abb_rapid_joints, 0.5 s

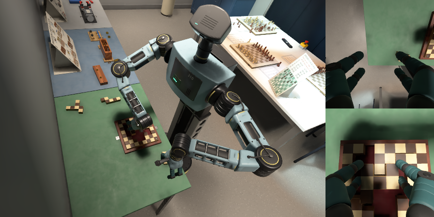R joints 65 14 -112 96 69 -98 -76, 302 -110 60, -11 -51 -85, -98 22 0, 58, tips 19 -38 131, 19 37 131, -19 43 131, -19 -44 131. L joints 97 76 -104 130 -94 83 -50, 367 272 242, 0 0 -100, -22 -97 0, 59, tips 19 38 131, 19 -37 131, -19 -38 131, -19 38 131. Torso joints 791. Base. Camera 737 450 1101, -49 -42 -76, -79 59 18
T_ROB_R: MoveAbsJ [65.4,13.7,-111.6,96.0,69.1,-98.0,-75.6], vmax, fine, tool0;
T_ROB_R: g_MoveTo 58.3;
T_ROB_R: Set_thumb [18.5,-37.5,131.0];
T_ROB_R: Set_index [18.6,37.0,131.3];
T_ROB_R: Set_middle [-18.6,43.5,131.0];
T_ROB_R: Set_ring [-18.6,-43.5,131.0];
T_ROB_L: MoveAbsJ [96.5,76.5,-104.2,129.8,-93.9,82.9,-49.5], vmax, fine, tool0;
T_ROB_L: g_MoveTo 59.0;
T_ROB_L: Set_thumb [18.6,37.7,131.3];
T_ROB_L: Set_index [18.6,-37.4,130.9];
T_ROB_L: Set_middle [-18.6,-38.2,130.9];
T_ROB_L: Set_ring [-18.6,38.4,131.2];
Set_torso [791.3];
Set_base [0.0,0.0,0.0];

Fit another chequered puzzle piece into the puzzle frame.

T_ROB_R: MoveAbsJ [65.0,13.5,-111.9,95.3,68.7,-97.5,-75.8], vmax, fine, tool0;
T_ROB_R: g_MoveTo 58.6;
T_ROB_R: Set_thumb [18.5,-37.7,131.0];
T_ROB_R: Set_index [18.6,37.3,131.3];
T_ROB_R: Set_middle [-18.6,0.4,120.0];
T_ROB_R: Set_ring [-18.6,-0.5,120.0];
T_ROB_L: g_MoveTo 59.3;
T_ROB_L: Set_thumb [18.6,37.5,131.3];
T_ROB_L: Set_index [18.6,-37.6,131.3];
T_ROB_L: Set_middle [-18.6,-38.5,130.9];
T_ROB_L: Set_ring [-18.6,38.7,131.2];
Set_base [-0.1,-0.1,0.0];
